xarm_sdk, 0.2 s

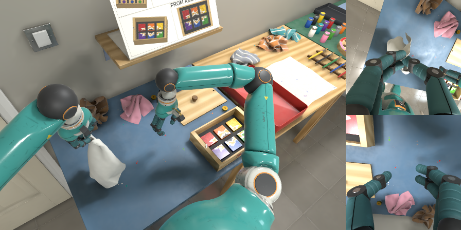R 460 -156 150, 0 0 -100, -17 99 0, 45, tips 0 -31 145, 12 31 146, -12 30 146. L 469 120 298, 30 -9 -95, 31 -93 19, 0, tips 0 6 145, 12 -3 146, -12 -5 146. Base. Camera 33 137 862, 50 -38 -78, -56 -82 3
right.set_servo_cartesian([460.3, -156.0, 149.9, -179.8, -0.2, -170.1])
right.set_gripper_position(301)
right.move_thumb(0.0, -31.3, 145.3)
right.move_index(11.5, 30.7, 146.1)
right.move_middle(-11.5, 30.4, 145.9)
left.set_servo_cartesian([469.0, 120.2, 297.6, 168.9, -14.2, 21.4])
left.set_gripper_position(0)
left.move_thumb(0.0, 6.0, 144.8)
left.move_index(11.5, -3.2, 146.0)
left.move_middle(-11.5, -4.6, 146.5)
base.move(0.0, 0.0, 0.0)

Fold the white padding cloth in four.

right.set_servo_cartesian([460.4, -156.0, 149.9, -179.9, -0.1, -170.2])
right.set_gripper_position(303)
right.move_thumb(0.0, -30.7, 145.2)
right.move_index(11.5, 30.8, 146.0)
right.move_middle(-11.5, 30.0, 145.8)
left.set_gripper_position(2)
left.move_thumb(0.0, -16.9, 130.8)
left.move_index(11.5, 13.6, 136.9)
left.move_middle(-11.5, 12.6, 137.6)
